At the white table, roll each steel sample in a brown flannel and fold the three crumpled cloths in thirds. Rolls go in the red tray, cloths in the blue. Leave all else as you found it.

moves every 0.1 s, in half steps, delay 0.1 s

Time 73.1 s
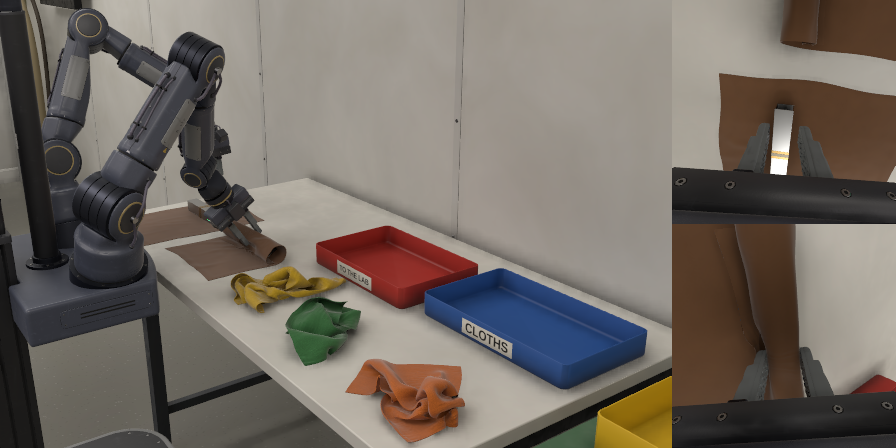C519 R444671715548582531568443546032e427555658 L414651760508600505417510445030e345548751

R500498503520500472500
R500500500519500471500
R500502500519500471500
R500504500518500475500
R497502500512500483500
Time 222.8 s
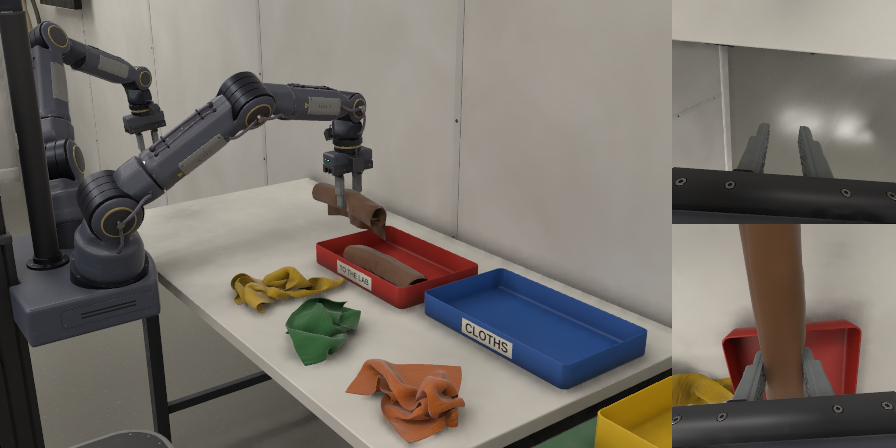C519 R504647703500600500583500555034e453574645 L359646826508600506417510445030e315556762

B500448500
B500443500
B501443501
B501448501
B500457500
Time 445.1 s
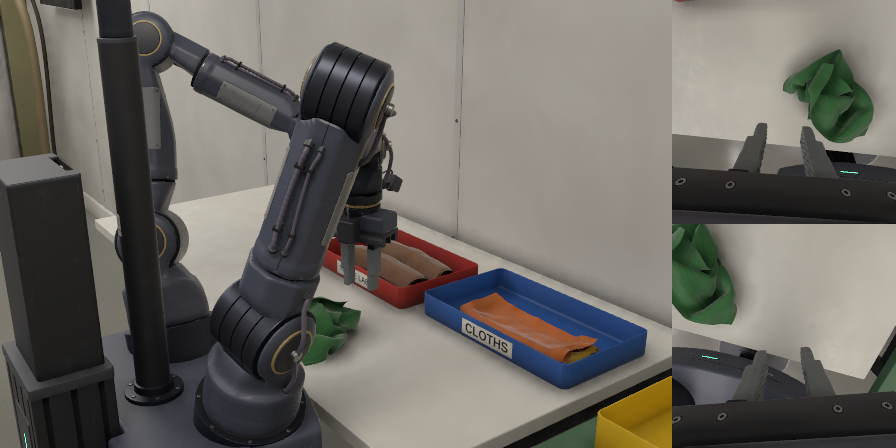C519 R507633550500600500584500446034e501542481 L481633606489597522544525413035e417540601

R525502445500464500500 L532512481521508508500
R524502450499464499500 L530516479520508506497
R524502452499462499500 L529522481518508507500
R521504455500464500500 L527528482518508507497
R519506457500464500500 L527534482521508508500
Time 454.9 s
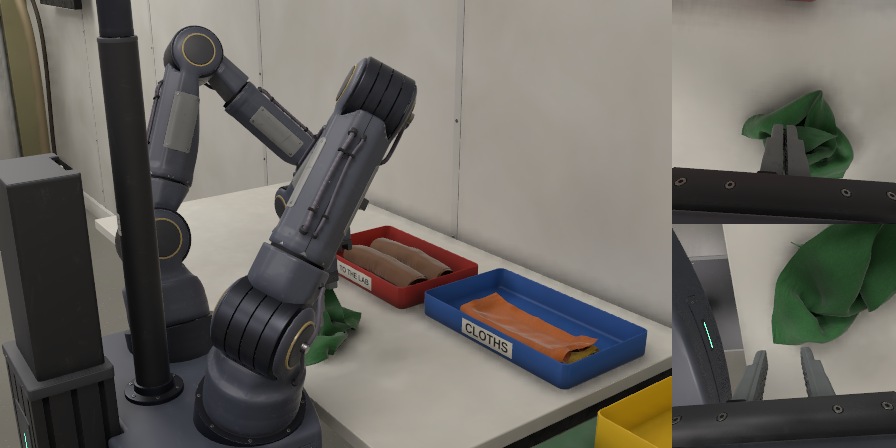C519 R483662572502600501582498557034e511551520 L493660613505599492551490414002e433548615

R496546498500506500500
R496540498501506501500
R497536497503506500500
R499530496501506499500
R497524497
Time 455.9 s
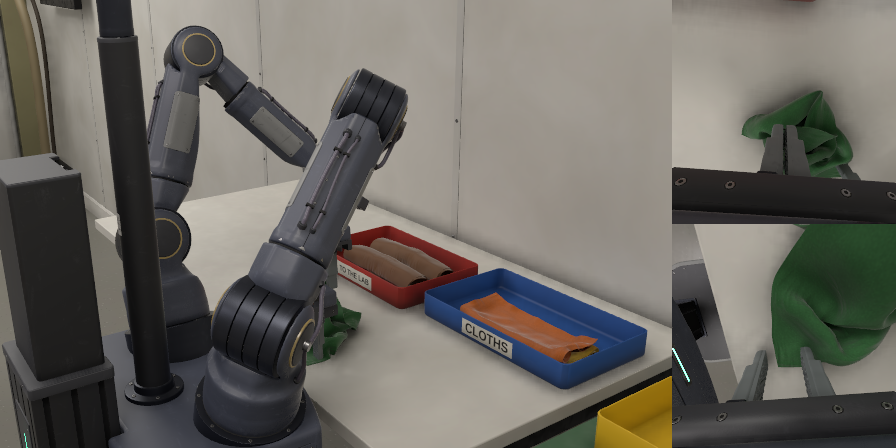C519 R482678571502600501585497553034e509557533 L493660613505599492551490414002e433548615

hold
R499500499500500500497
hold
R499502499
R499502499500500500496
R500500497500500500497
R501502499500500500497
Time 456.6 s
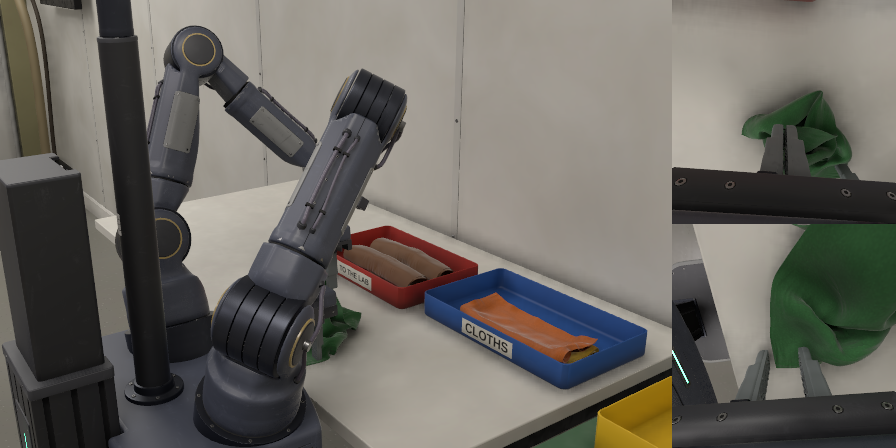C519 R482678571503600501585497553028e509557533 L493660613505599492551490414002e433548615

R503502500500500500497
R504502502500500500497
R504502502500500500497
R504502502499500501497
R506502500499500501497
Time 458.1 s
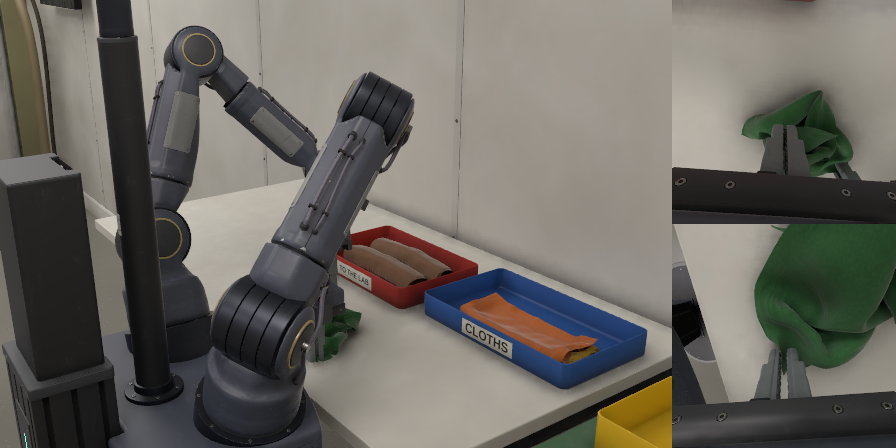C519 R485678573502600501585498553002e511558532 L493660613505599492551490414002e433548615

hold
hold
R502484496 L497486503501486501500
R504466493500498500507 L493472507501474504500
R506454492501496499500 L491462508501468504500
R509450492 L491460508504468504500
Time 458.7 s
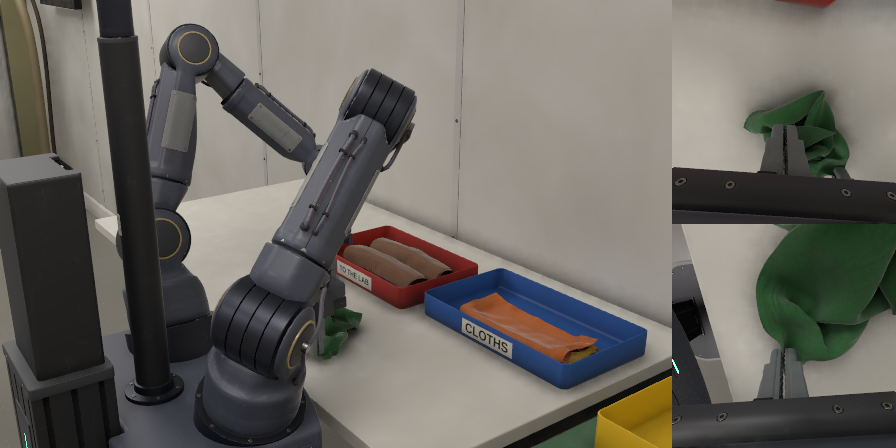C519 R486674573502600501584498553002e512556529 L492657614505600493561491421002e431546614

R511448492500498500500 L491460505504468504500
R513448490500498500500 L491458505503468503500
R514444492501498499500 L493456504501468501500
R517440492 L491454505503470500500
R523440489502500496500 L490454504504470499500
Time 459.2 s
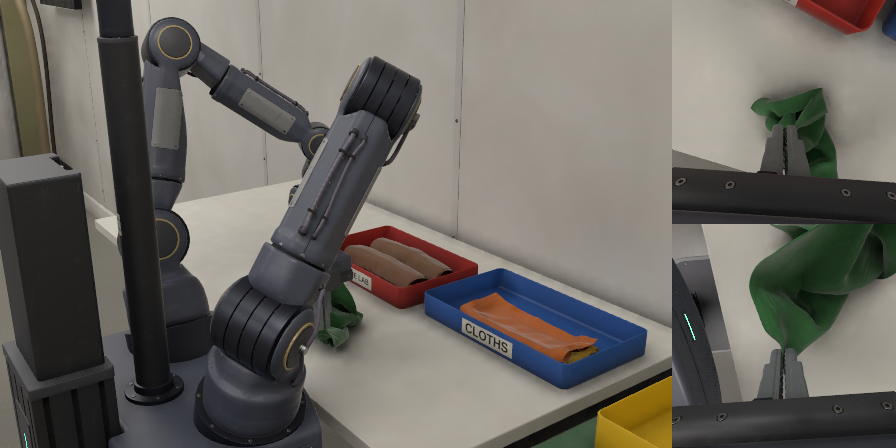C519 R490660571503600503583496555002e512550517 L490646616504600496581495442002e425543609

R527438488502500496500e497484442 L490450504504470496500
R530432488502500496500 L491446503504470496500
R531430489 L490446501503470497500
R533430491503500497500 L490446501503470497500
R533430491503500497500 L491444503503470497500
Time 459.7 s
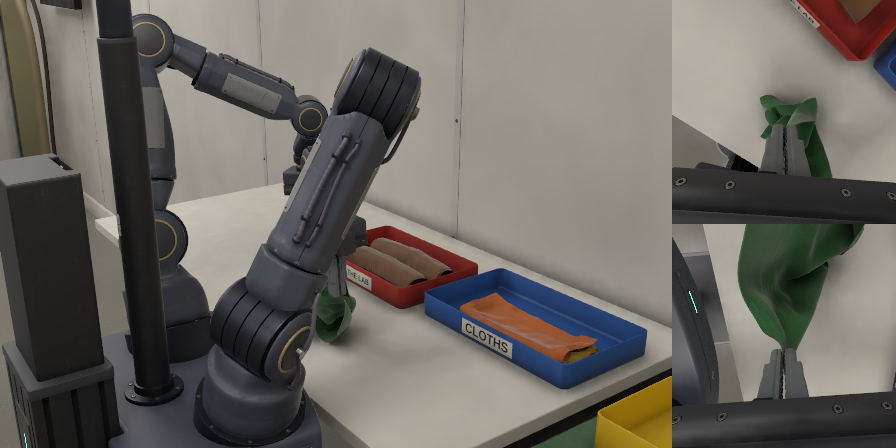C519 R497643569506600504583493555002e510546501 L488633617507600501594494465002e415541604

R531430492502500496500 L493442501504470496500
R528432495502500496500 L496444498504470496500
R526430498503500494500 L499444499503472494500
R524430496504500493500 L500442500500472492500
R523430498506500492500 L500440500500472489500
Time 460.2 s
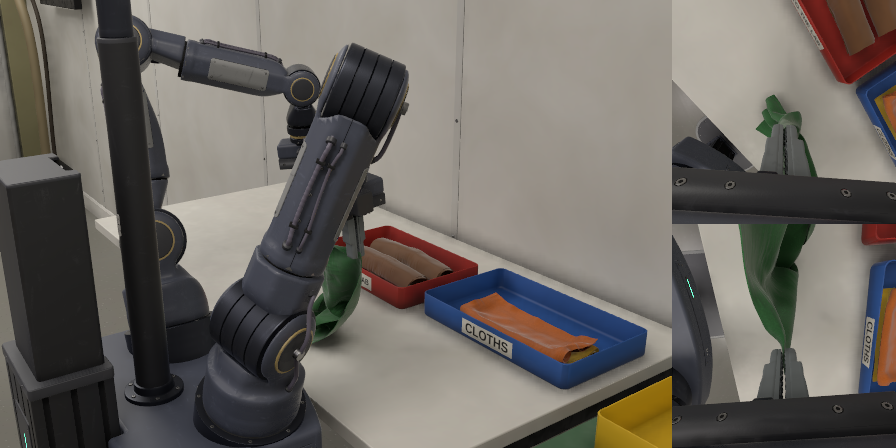C519 R505624567509599507583489555002e506543490 L487618617510599506599490491002e407541601

R523432498506500492500 L500442497500472489500
R524430499504500490500 L502442496500472489500
R524428499504500490500 L503440497500474489500
R523428501506500492500 L501438499500474489500
R521428502506500492500 L500438497500472489500
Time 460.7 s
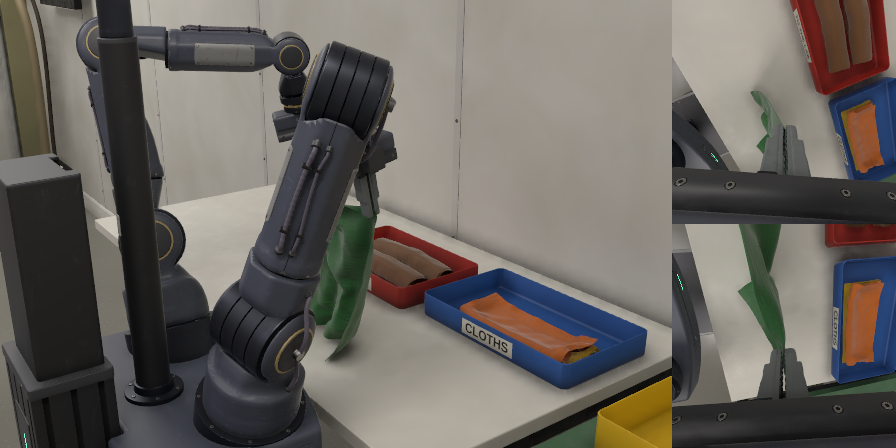C519 R512606567517598511581480554002e501541483 L487602617519598510597480516002e400541599

R521428502506500492500 L502436496500472489500
R520428500506500492500 L502438496500472489500
R520428500506500492500 L503438494500472489500
R520428503504500490500 L504436496500472489500
R518426505504500490500 L504434496500474489500
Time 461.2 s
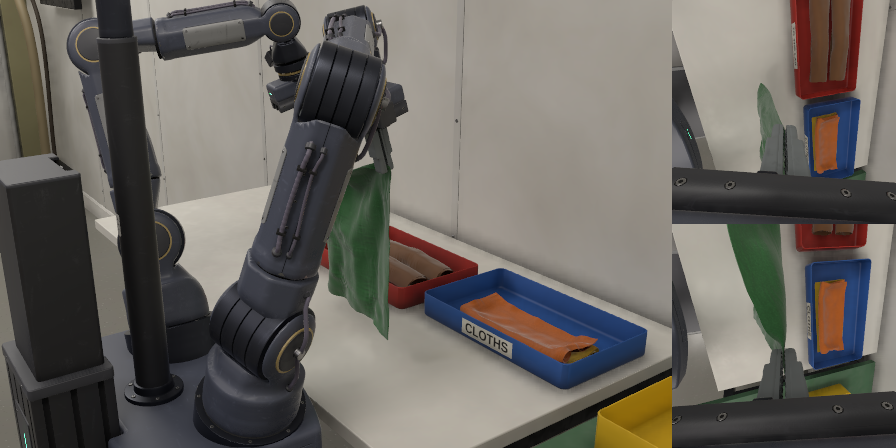C519 R517587568524596516580471553002e499541481 L488586617525596515587471540002e397542599

R517430506506500492500 L503438494499476490500
R508458503 L502462496500484494500
R503484500
hold
hold
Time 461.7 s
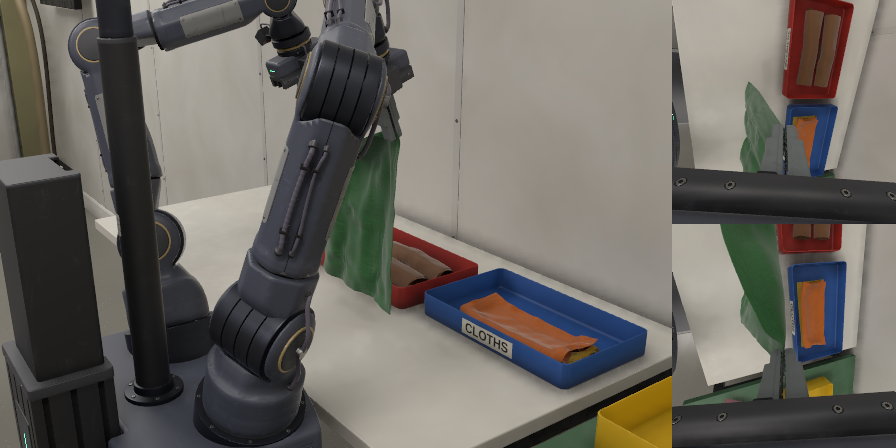C519 R520576569528594519578466552002e499541483 L489576616528594519578466552002e397542599

hold
hold
hold
R496498498
hold
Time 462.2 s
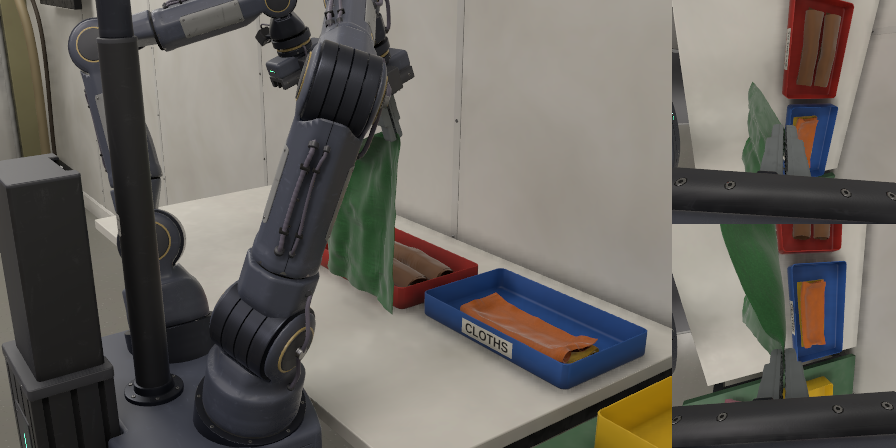C519 R521576569528594519578466552002e499541483 L489576616528594519578466552002e397542599

hold
R499500499
hold
hold
hold
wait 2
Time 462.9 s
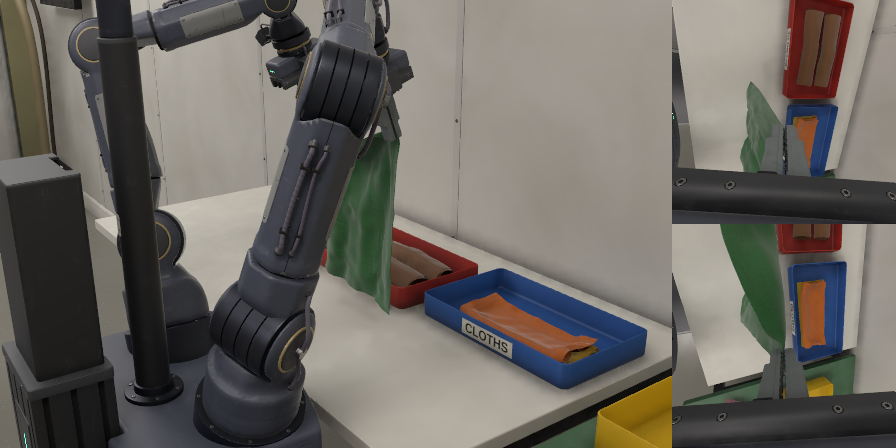C519 R520576570528594519578466552002e499541483 L489576616528594519578466552002e397542599

B500503500
B500509500
B500516500
L496498501 B500524500
B500531500
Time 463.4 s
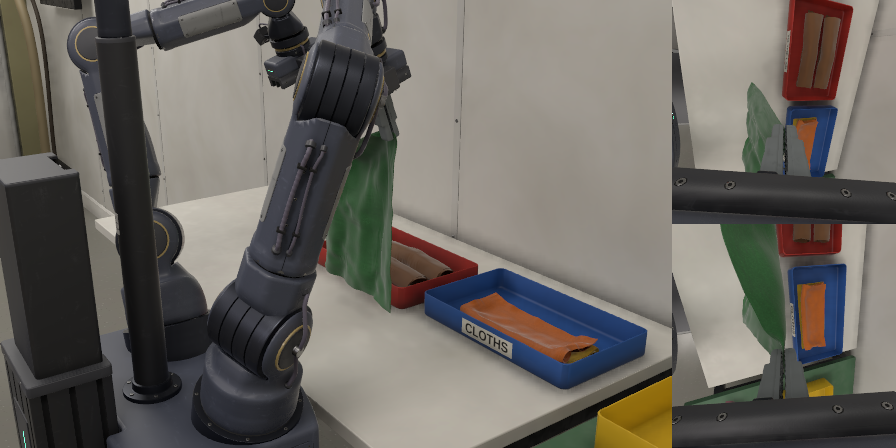C519 R519576572528594519578466552002e497541486 L488576619528594519578466552002e396542602

B500538500
B499543500
B499548500
B499553500
B500559500
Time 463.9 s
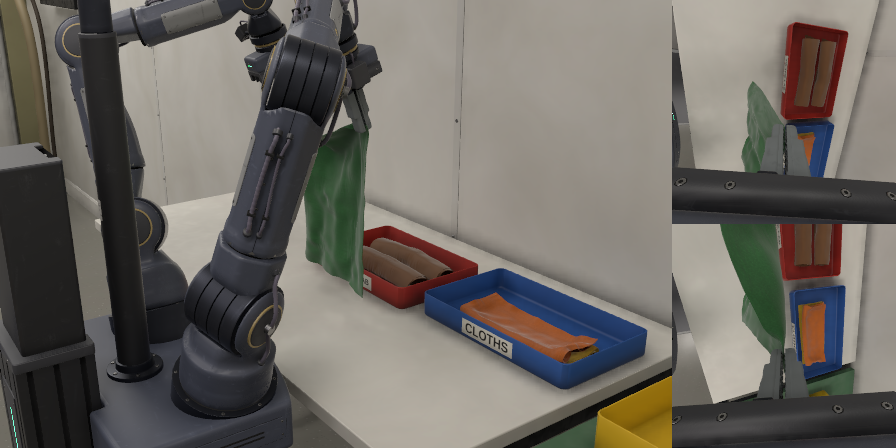C519 R507576589528594519578466552002e486541502 L476576636528594519578466552002e384542619

B500563500
B500568500
B499569500
B499572500
B499574501
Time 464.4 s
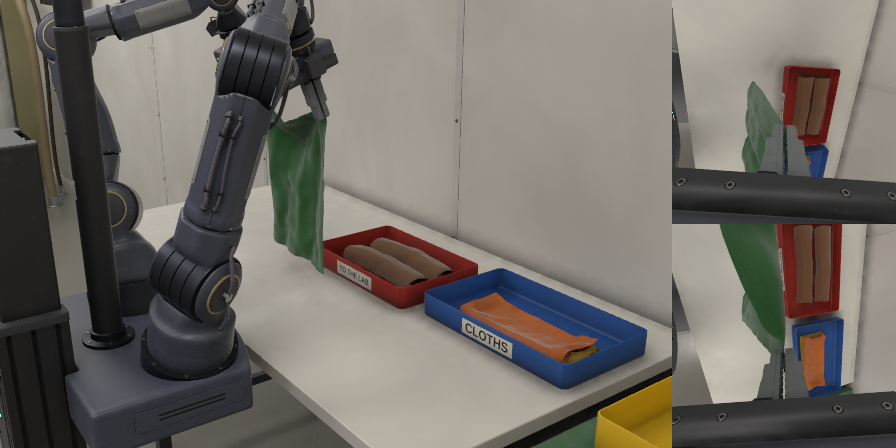C519 R489576617528594519578466552002e467541531 L458576664528594519578466552002e366542647

B500575501
B500576500
B499573500
B499572500
B499571500
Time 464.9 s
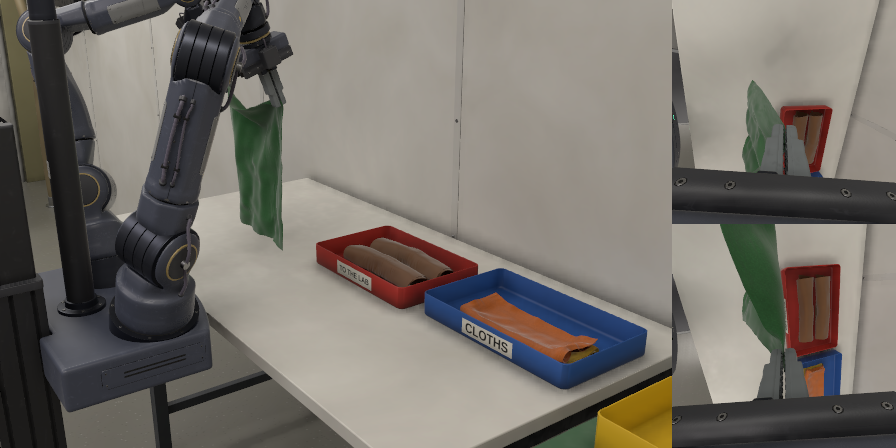C519 R467576650528594519578466552002e446541563 L436576697528594519578466552002e344542679

B500568500
B500566500
B500562500
B499559500
B499554500
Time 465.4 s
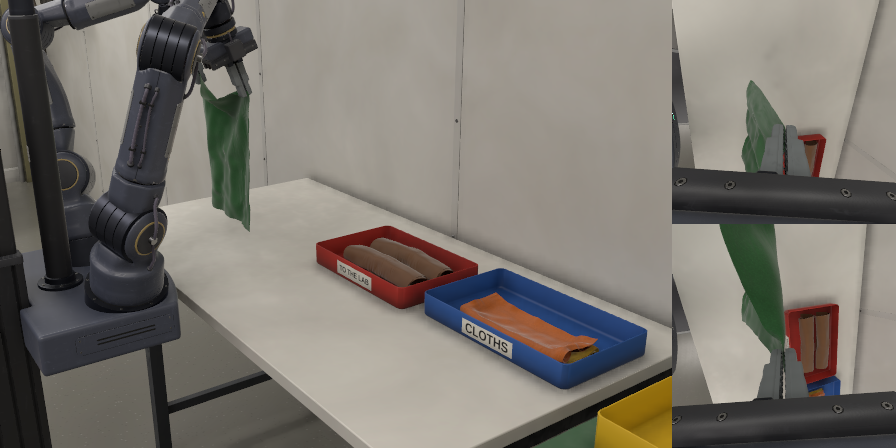C519 R447576680528594519578466552002e426541593 L416576726528594519578466552002e324542709

B499547500
B500542500
B500536500
B500528500
B500522500
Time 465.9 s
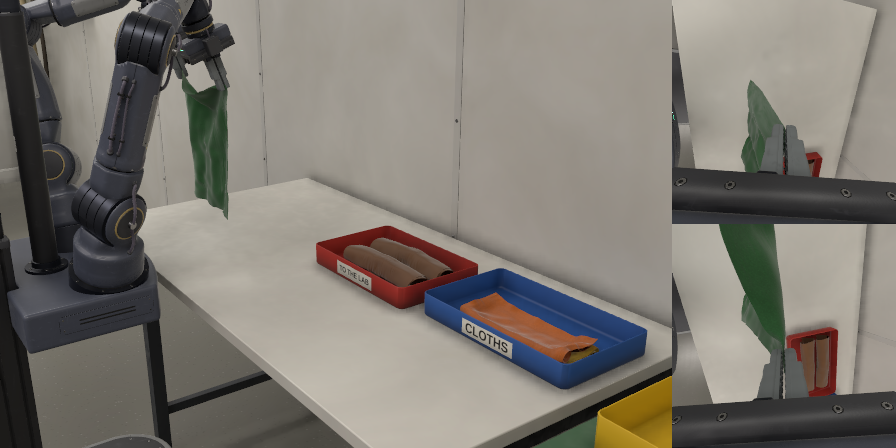C519 R433576700528594519578466552002e413541613 L402576747528594519578466552002e311542729

B500515500
B500508500
hold
hold
hold
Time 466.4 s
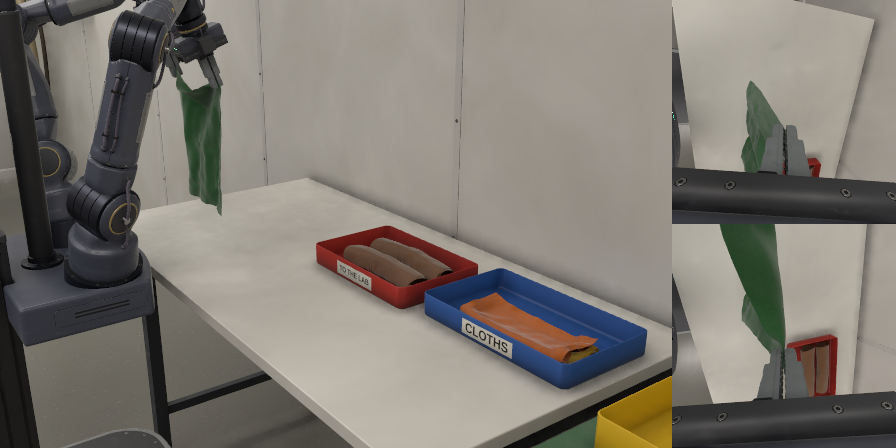C519 R430576706528594519578466552002e409541619 L399576752528594519578466552002e307542735

hold
hold
hold
hold
hold
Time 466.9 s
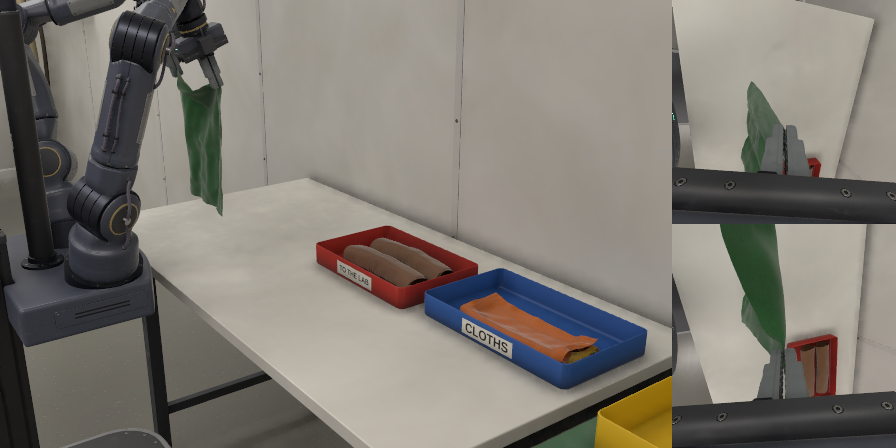C519 R430576706528594519578466552002e409541619 L399576752528594519578466552002e307542735

hold
hold
hold
hold
hold
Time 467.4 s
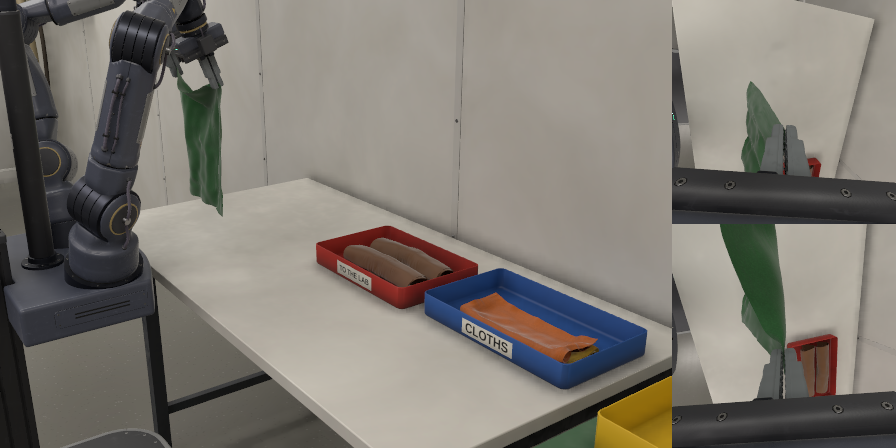C519 R430576706528594519578466552002e409541619 L399576752528594519578466552002e307542735

hold
R531502509503500497500 L528502512503500497500
R565506518503500494500 L559506524503500494500
R582510524503500494500 L573508530503500494500
R581510527504500493500 L571508531504500493500
R577510526504500493500 L570510530504500493500
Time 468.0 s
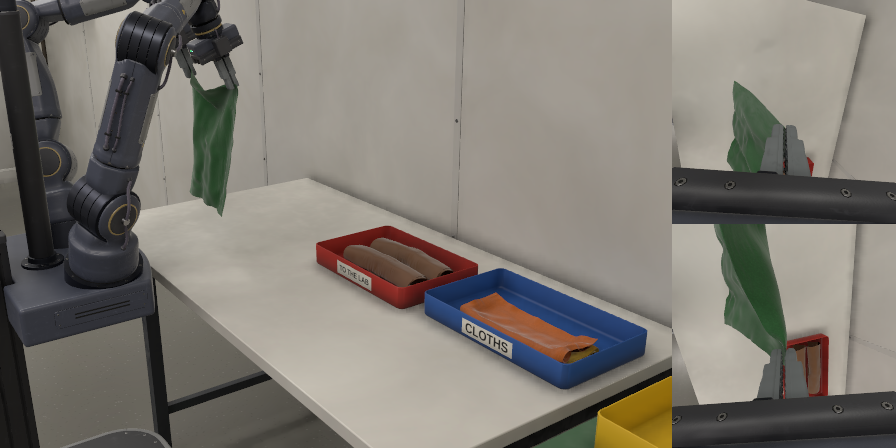C519 R441577709530593521577463552002e412542622 L408577756530593520578464551002e315541736

R574510526504500493500 L569512528504500493500
R570512524504502493500 L567512527506500492500
R572514526504502493500 L569512528506500492500
R570516527504500496500 L567514527
R572518528 L569516528
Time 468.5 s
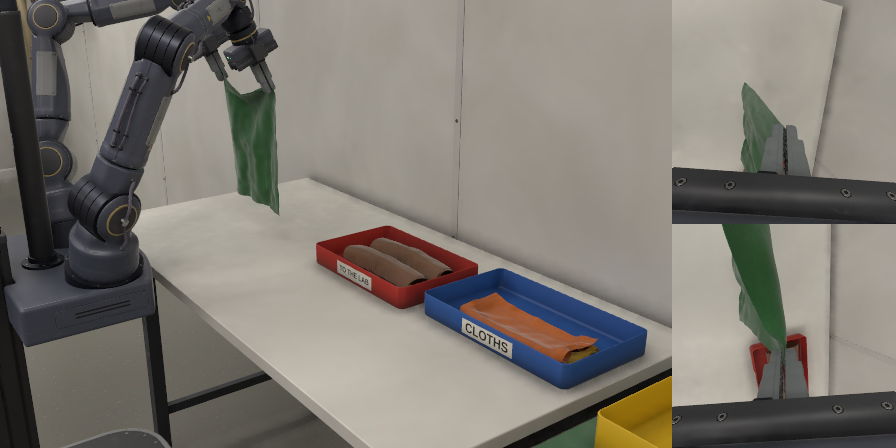C519 R461581716535591523576458550002e419544629 L427581764536590524575457550002e330541739

R570518527501500499500 L570520530500500497500
R570520527502500496500 L570520530
R567522527 L567522527503500497500
R562524527 L563524525
R553524524 L553524524
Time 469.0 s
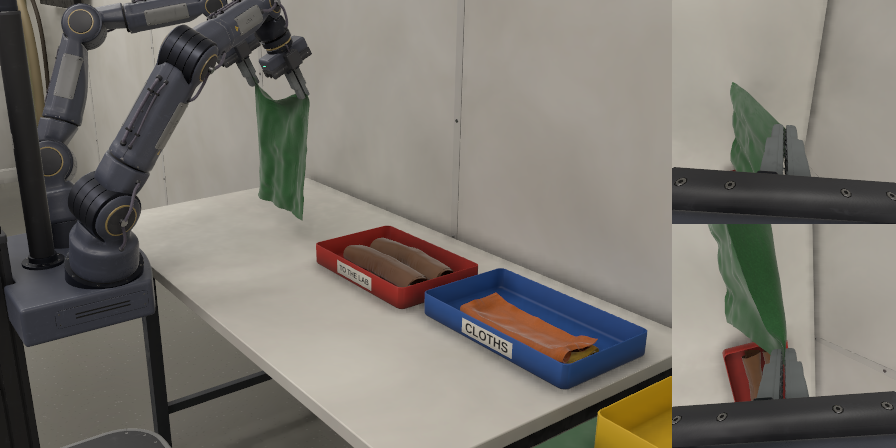C519 R480586724537590525575456550002e427550639 L446586772537590525575456550002e348545743

R543524522 L543524522
R532526519 L535526519
R525530518500500500500 L527530516500500500500
R520532512 L520532512499500501500
R513532507499500501500 L513530507
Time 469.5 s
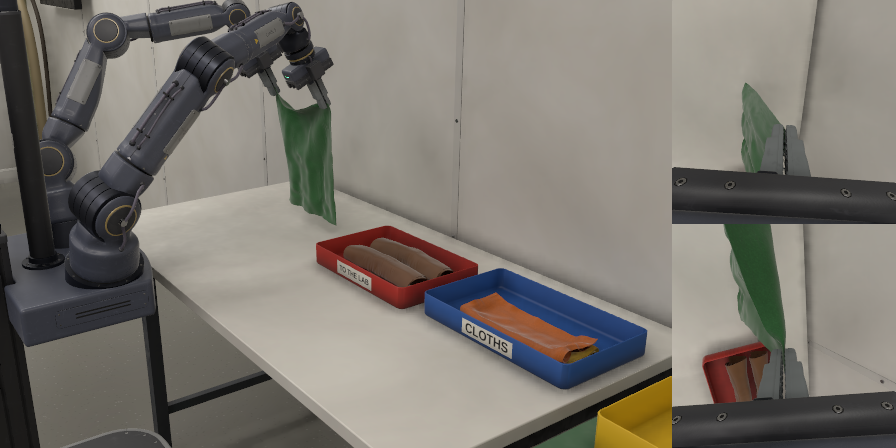C519 R491594730537590525575456550002e433557647 L458594778537590525575455549002e360551745

R499528499498500504500 L499528499497500503500
R485526490496500507500 L483526488496500507500
R474522481494500508500 L472524482494500508500
R469522480494500508500 L469522480494500508500
R467522479494500508500e505498485 L469520480494500508500
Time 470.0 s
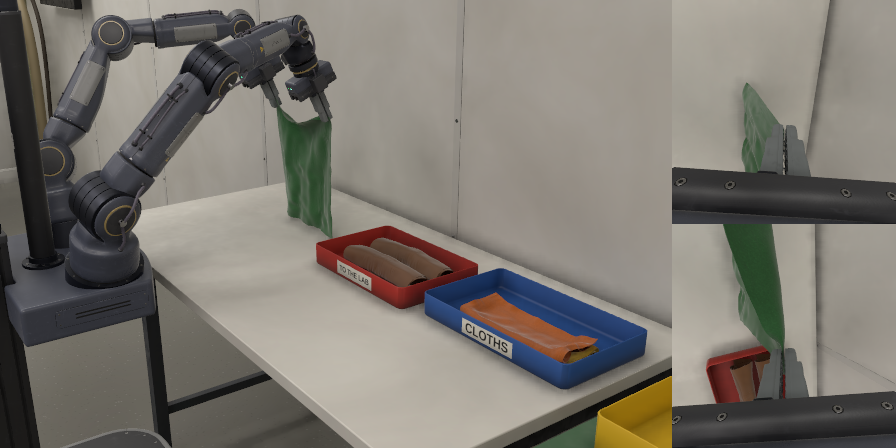C519 R490602729533592522576460551002e435558647 L457602778533592522577460551002e361552746

R469520480494500508500 L469520480494500508500
R469518480494500511500 L468520478494500508500
R465520478494500511500 L464520477493500510500
R460524472493500510500 L461524474493500510500
R454528469493500510500 L455528471493500513500
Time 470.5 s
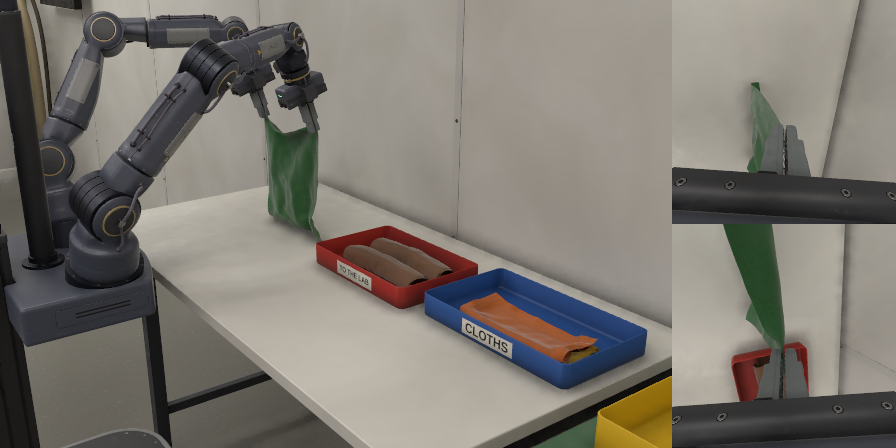C519 R482607724525595517579470553002e435557643 L449607772526595517579469552002e357549746

R448534466493500513500 L448532466493500513500
R447536465493500513500 L446536463493500513500
R447538465493500510500 L447538465493500510500
R448536466494500508500 L450538465494500508500e476494504
R450536468494500508500 L451536469494500508500
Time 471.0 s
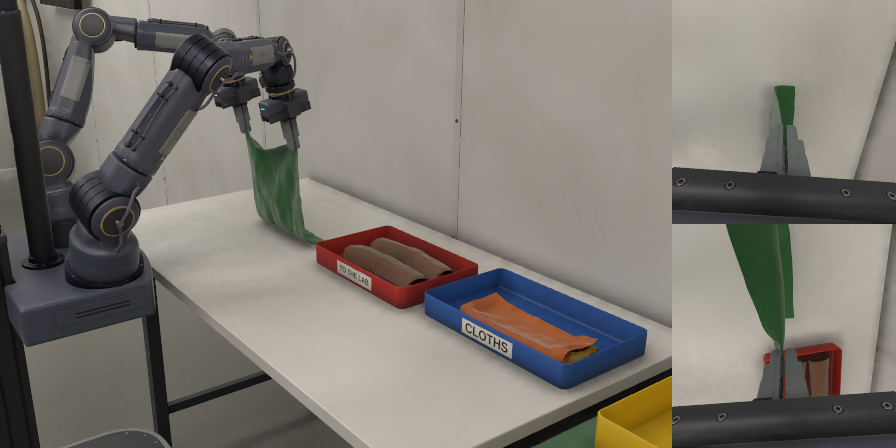C519 R470616716516598511582481554002e432553636 L436616764516598511582481554002e350547745

R453536468494500508500 L451536469494500508500
R453540468494500508500 L453540468494500508500
R453542468496500507500 L453542468496500507500
R453542468496500507500 L453542468496500507500
R451546466496500507500 L450546468496500507500
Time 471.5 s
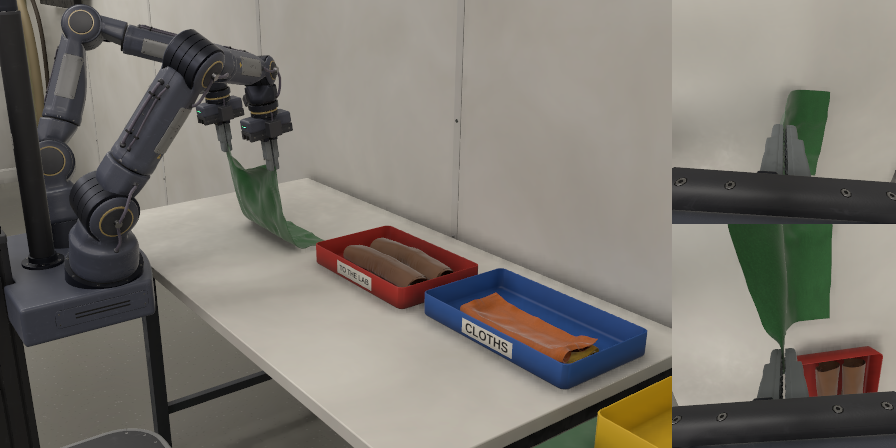C519 R458627708509599506583489555002e430551631 L424627756509599506583489555002e344545745

R450548468496500507500 L450548468497498506500
R450550468497500506500 L450550468497498506500
R453550468497500506500 L451550466496500504500
R457550469497500506500 L455548471496500504500
R458548474 L458548474
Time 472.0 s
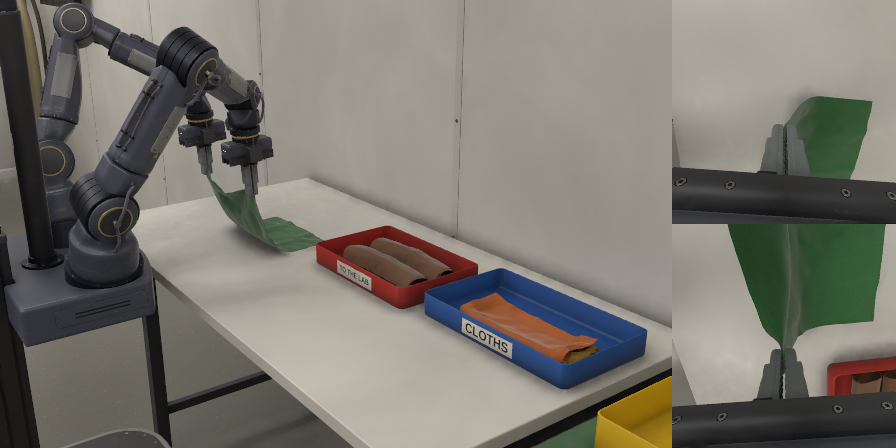C519 R445640700504600503583495555002e428550628 L412640748504600503583495555002e340544744

R460546475 L461548474
R464544477 L465544475
R467544477 L467542477
R468544478 L467544479
R467542479 L467544479
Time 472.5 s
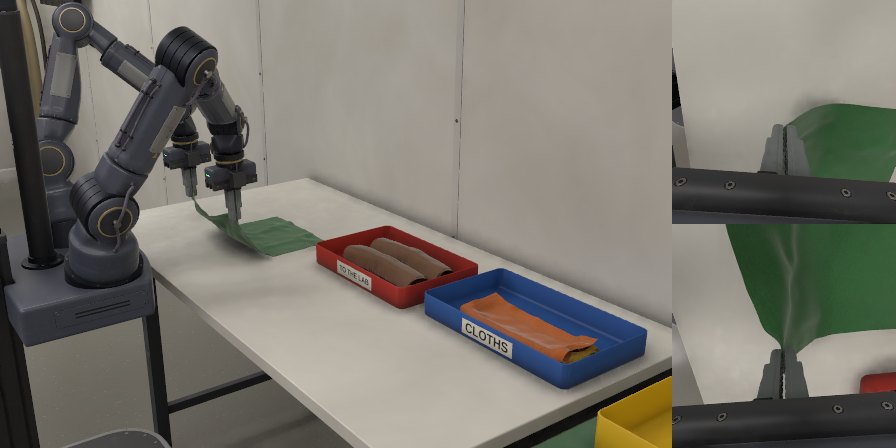C519 R436653693502600502583497555002e428550628 L402652741503600502583496556002e340543744

R468540481501500499500 L469542480501502499500
R469542480503500494500e504504510 L469542480503500497500
R471542478503500494500 L469540480503500494500
R469538480503500494500 L469538480503500494500
R480522488 L480522488
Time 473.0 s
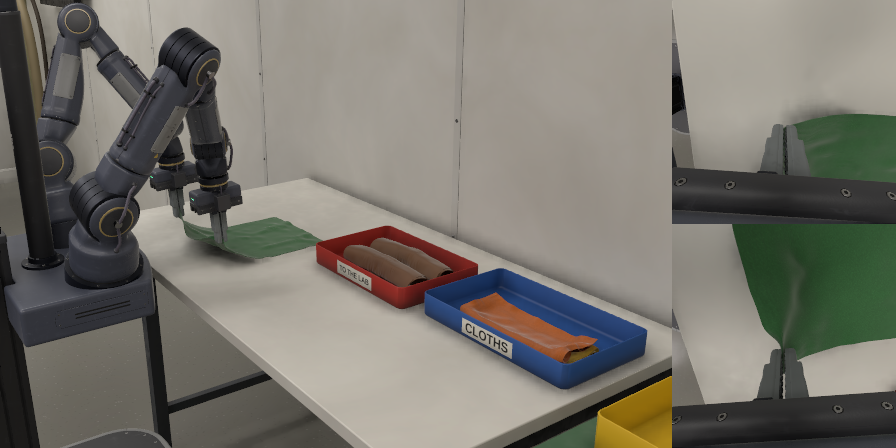C519 R428664688505600503583494555002e429550631 L394664736505600504583494555002e343544743

R493508496501500499500 L493508496501500499500
L499500499
hold
R499498499
hold
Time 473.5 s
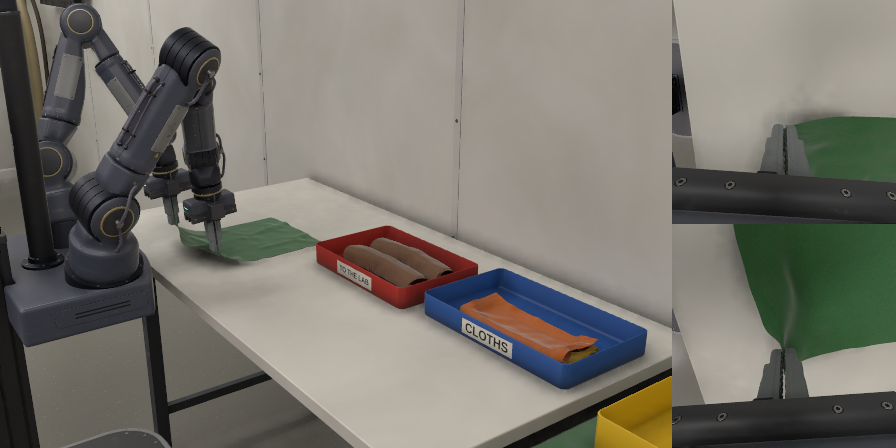C519 R426667686507600504583492555002e429550632 L392667735507600505583492555002e345544742

R497498500
L499498501
hold
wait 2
R504492502497500503500 L504492502498500504500
R508486503496500507500 L508486503496500507500
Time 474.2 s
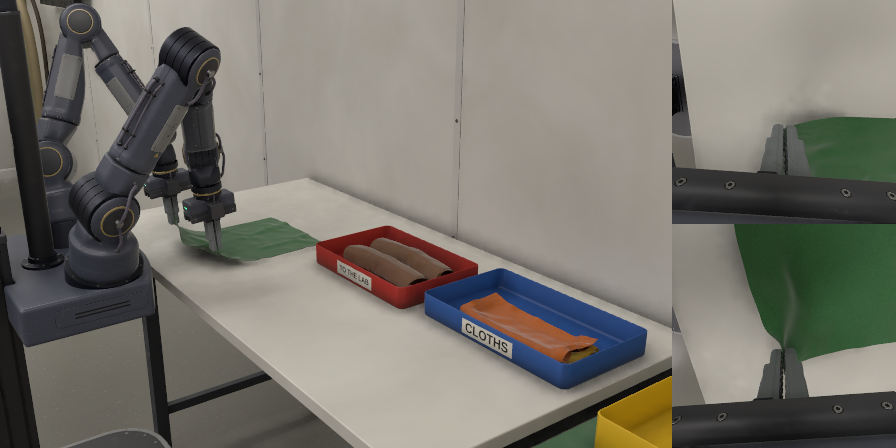C519 R425667686506600504583492555002e428550632 L392667735506600505583492555002e345544742

R511482506494500508500 L513482505493500510500
R511480506494500511500 L514482506493500510500
R515478507493500513500 L518478507493500513500
R520476509491500514500 L521476508493500513500
R524478510491500514500 L524478510490500513500e517514520
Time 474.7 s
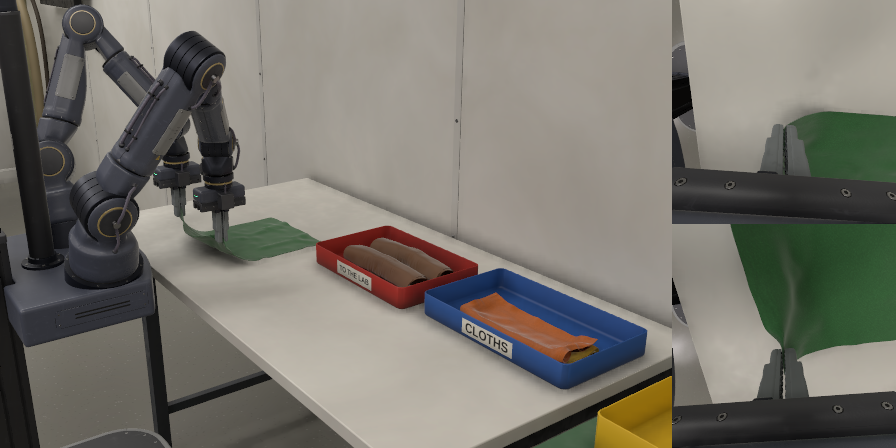C519 R429662688497600498583503555002e431552630 L396662737497600499583503555002e345545745

R525480512491500514500 L527480513490500513500e522516523
R528486515490500513500 L531484518490500515500
R531488518490500515500 L533488521491500517500
R531492518490500515500 L535494519490500515500
R531494518490500515500 L535494519490500515500
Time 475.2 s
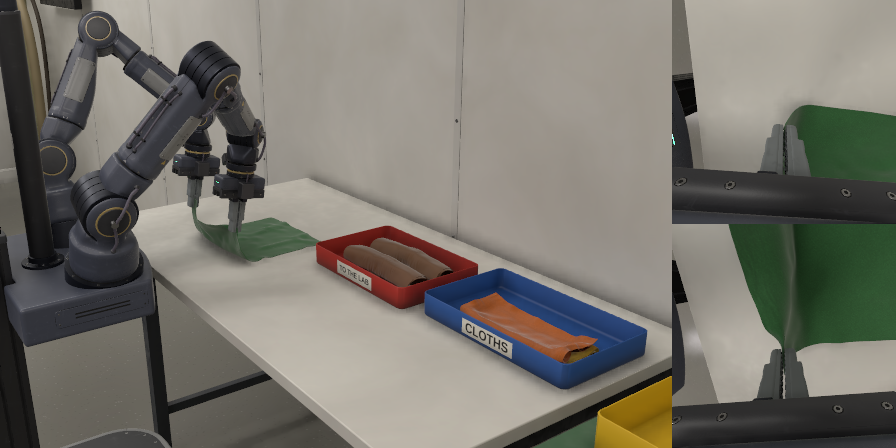C519 R437658693483598489582520554002e437557633 L404658741484598490582519554002e352550750

R529498516490500513500 L529498519491500514500
R528502518491500511500 L528500518493500513500
R525504515493500513500 L527504516493500513500
R522506515493500513500 L525508515493500513500
R524510513491500511500 L522510515491500511500
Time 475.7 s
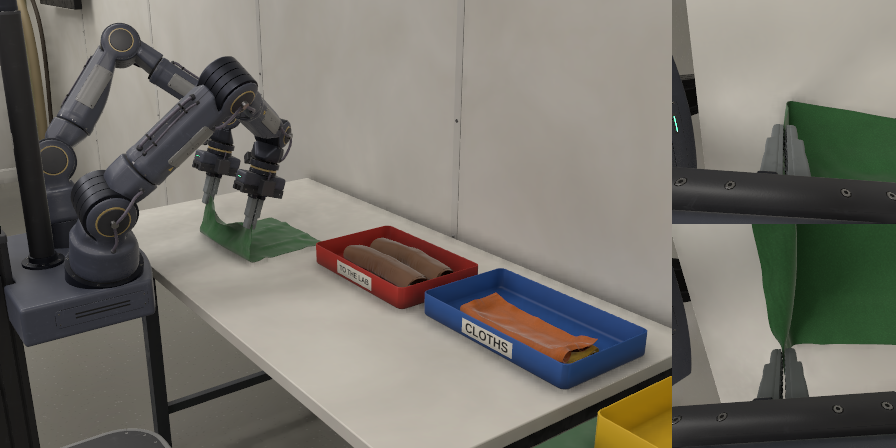C519 R445658697471594481578534552002e444565640 L413658746472594482578534552002e364557753

R521510513493500510500 L522510515493500510500
R521512513493500510500 L522512515493500510500
R521514513493500513500 L522514515493500513500
R520518512493500513500 L521516513493500513500
R520520512493500510500 L521520513494500511500
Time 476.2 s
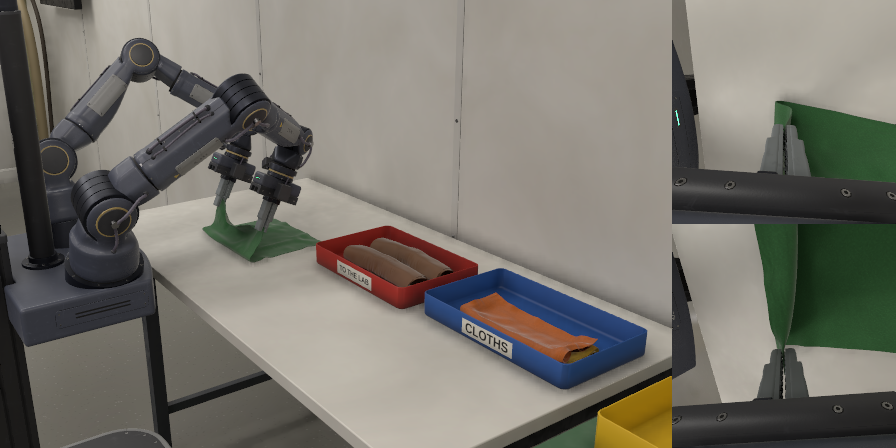C519 R451662701462589475574546549002e450575648 L419662750462589475574546549002e374567756

R515520510493500510500 L518522510493500510500
R513520510493500510500 L514522509493500510500
R511522509494500508500 L513522507493500510500
R511522506496500507500 L511522509496500507500
R508522503497500506500 L508520506497500506500
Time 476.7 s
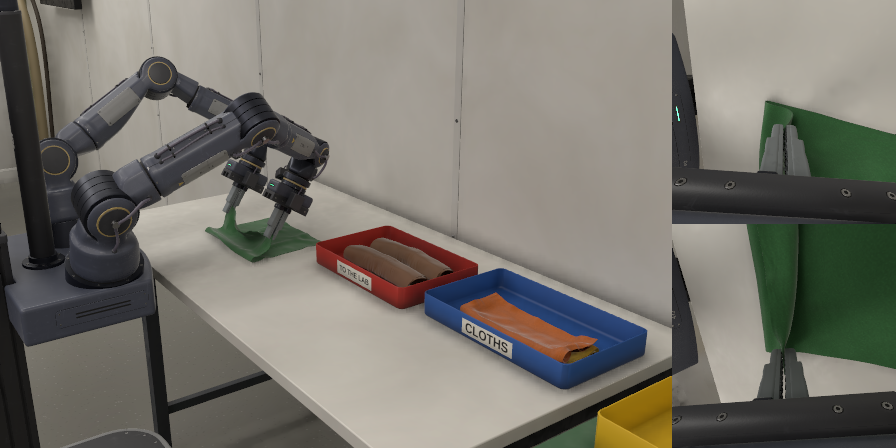C519 R455668704454583470570555546002e453585655 L423668753454583469570555546002e383578758

R507524504497500506500 L507522504497500506500
R506524503496500507500 L506524503496500507500
R503522503 L504522504497500506500
R500512500497500503500 L501512501
hold
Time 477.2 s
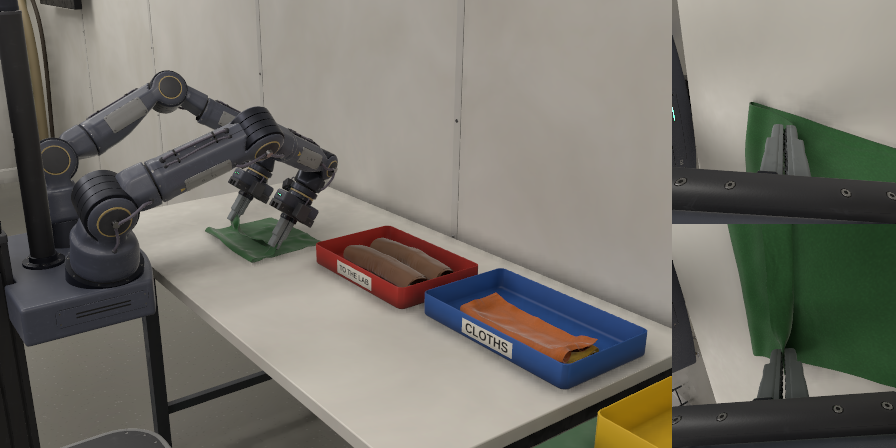C519 R457674705450580467567560544002e455593660 L426674755450580467567560544002e388587759

L499498499500500500500
hold
L499500499
hold
R501498499 L499498501
R504496499 L498496504
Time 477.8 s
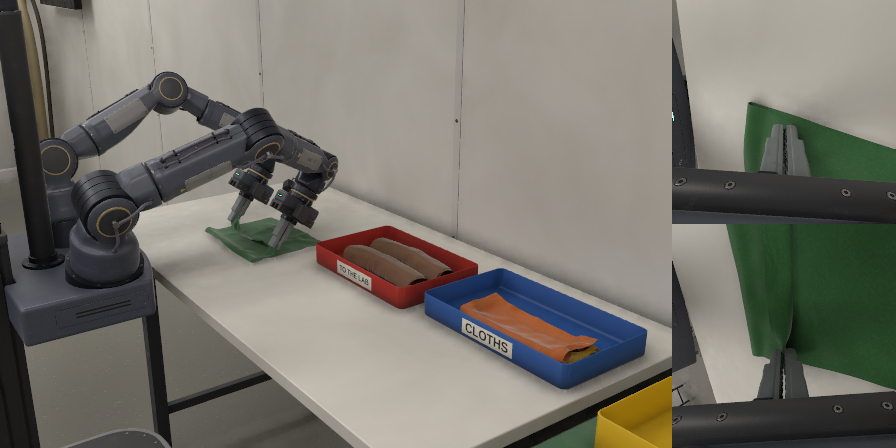C519 R457674705450580467566560544002e455594660 L426674754450580467567560544002e388588759

R503496497 L498496504
R503498497500500500516 L498498504500500500517
hold
hold
hold
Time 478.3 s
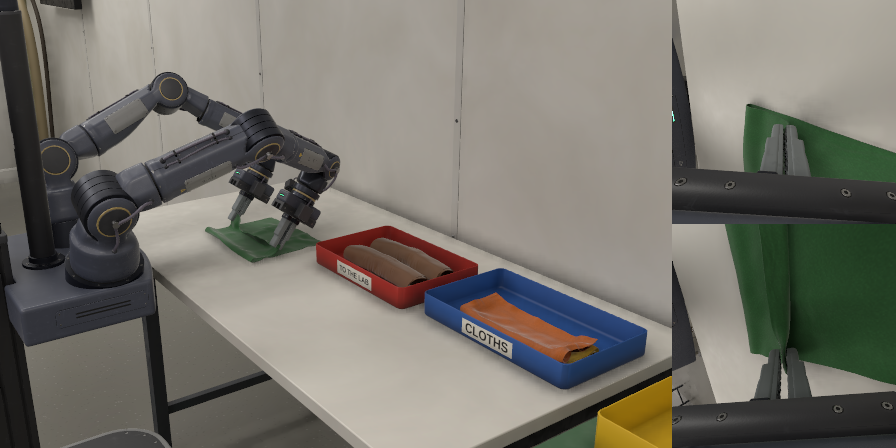C519 R458674705450580467566561544013e455594660 L426674756450580467567560544002e388588759

hold
hold
hold
hold
R499498499501500499500 L500498500501500499500
R504500504509500489500 L506500503507500487500
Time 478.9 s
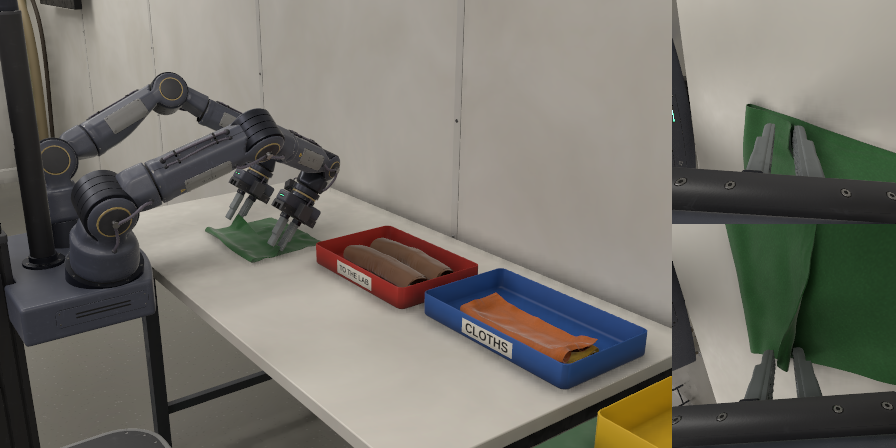C519 R458674705450580467566561544018e455594660 L426674756450580467566560544019e388588759

R511502512515500478500 L514502506515500478500e480470502
R515502516519500471500 L521502508518500472500
R521504519519500471500 L525504512519500471500
R524504519518500472500 L525502515518500472500
R524502516518500472500 L524502516518500472500
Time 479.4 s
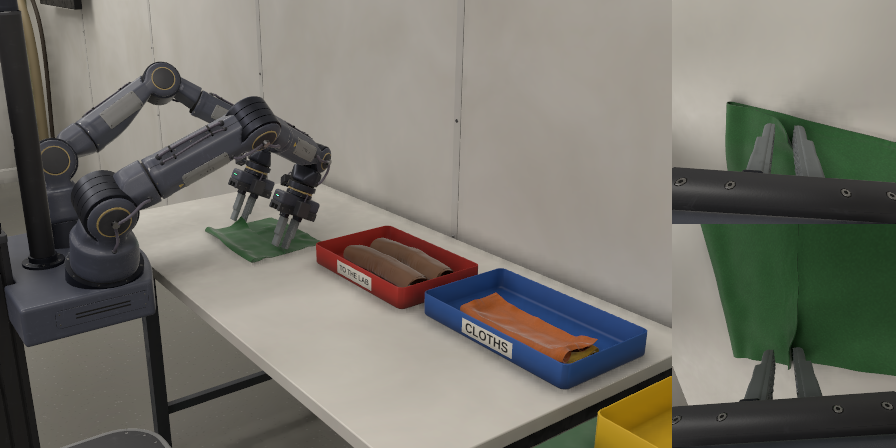C519 R461675708465591477576542550018e453587656 L430675758465591477576542550019e384581759

R522500515519500474500 L525502515518500472500
R524500516518500475516 L525498515519500474516
R522494517513500479500 L527492510515500481500
R518486522510500485500 L528486506510500485500
R516478526509500486500 L531480504509500486500
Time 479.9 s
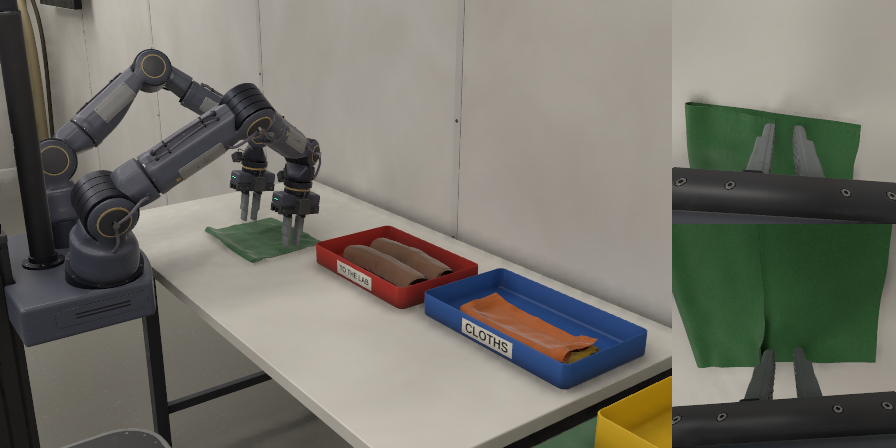C519 R468675712487599491582516555018e451580653 L437675762487599492582516555019e380573757

R515476527507500487500 L531476501507500487500
R518476527506500492500 L532476502506500492500
R521480527504500496500 L532480505503500494500
R525482529503500497500e505520517 L531482506
R526482530 L531482506501500499500
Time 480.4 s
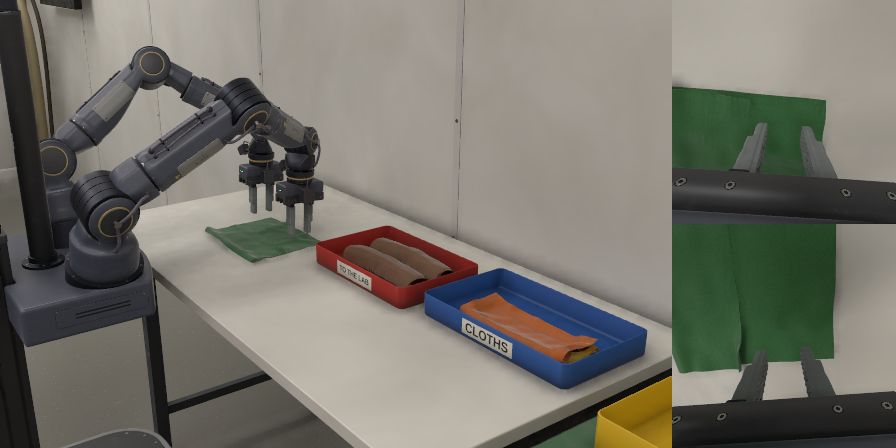C519 R473669720496600497583505555034e449578655 L446669763496600498583505555035e381571754

R530484529502500496500 L531482506503500497500
R529484528 L530486508
R519490517 L517492506
L504496502501500499500
L499498499
